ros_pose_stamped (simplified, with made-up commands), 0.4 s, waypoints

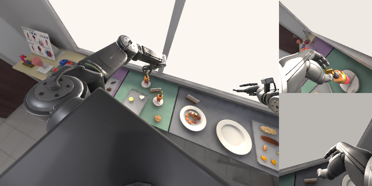R 593 -202 420, 24 51 -82, 91 -43 0, 21, tips 13 16 104, 13 63 105, 5 37 63, -9 34 55, -18 32 50. L 575 311 190, -1 0 -100, 7 -100 0, 21, tips 13 -22 104, 20 -56 105, 5 -56 105, -8 -33 55, -18 -33 50. Base. Head 37 62. Camera 107 38 819, 38 29 -88, 60 -80 0
right_pose: {position: {x: 0.5928, y: -0.2020, z: 0.4196}, orientation: {x: -0.806, y: -0.512, z: -0.252, w: 0.159}}
right_gripper: {position: 0.0210}
right_thumb: {thumb_x: 0.0130, thumb_y: 0.0162, thumb_z: 0.1040}
right_index: {index_x: 0.0126, index_y: 0.0628, index_z: 0.1050}
right_middle: {middle_x: 0.0055, middle_y: 0.0366, middle_z: 0.0625}
right_ring: {ring_x: -0.0087, ring_y: 0.0341, ring_z: 0.0553}
right_little: {little_x: -0.0183, little_y: 0.0325, little_z: 0.0504}
left_pose: {position: {x: 0.5746, y: 0.3109, z: 0.1901}, orientation: {x: 0.999, y: 0.035, z: -0.003, w: 0.002}}
left_gripper: {position: 0.0215}
left_thumb: {thumb_x: 0.0127, thumb_y: -0.0221, thumb_z: 0.1044}
left_index: {index_x: 0.0201, index_y: -0.0561, index_z: 0.1052}
left_middle: {middle_x: 0.0052, middle_y: -0.0564, middle_z: 0.1050}
left_ring: {ring_x: -0.0081, ring_y: -0.0335, ring_z: 0.0552}
left_little: {little_x: -0.0182, little_y: -0.0331, little_z: 0.0497}
base: {forward: 0.0000, left: 0.0000, turn_left: 0.000}
head: {pan: 0.647, tilt: 1.076}

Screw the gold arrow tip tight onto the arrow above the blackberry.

right_pose: {position: {x: 0.5924, y: -0.2015, z: 0.4201}, orientation: {x: -0.805, y: -0.512, z: -0.253, w: 0.159}}
right_gripper: {position: 0.0218}
right_thumb: {thumb_x: 0.0128, thumb_y: 0.0161, thumb_z: 0.1040}
right_index: {index_x: 0.0125, index_y: 0.0628, index_z: 0.1050}
right_middle: {middle_x: 0.0055, middle_y: 0.0367, middle_z: 0.0626}
right_ring: {ring_x: -0.0088, ring_y: 0.0342, ring_z: 0.0550}
right_little: {little_x: -0.0180, little_y: 0.0324, little_z: 0.0505}
left_pose: {position: {x: 0.5756, y: 0.3105, z: 0.1800}, orientation: {x: 0.990, y: 0.144, z: -0.001, w: 0.001}}
left_gripper: {position: 0.0210}
left_thumb: {thumb_x: 0.0132, thumb_y: -0.0233, thumb_z: 0.1048}
left_index: {index_x: 0.0201, index_y: -0.0560, index_z: 0.1052}
left_middle: {middle_x: 0.0043, middle_y: -0.0562, middle_z: 0.1056}
left_ring: {ring_x: -0.0081, ring_y: -0.0335, ring_z: 0.0553}
left_little: {little_x: -0.0181, little_y: -0.0331, little_z: 0.0498}
base: {forward: 0.0000, left: -0.0001, turn_left: 0.000}
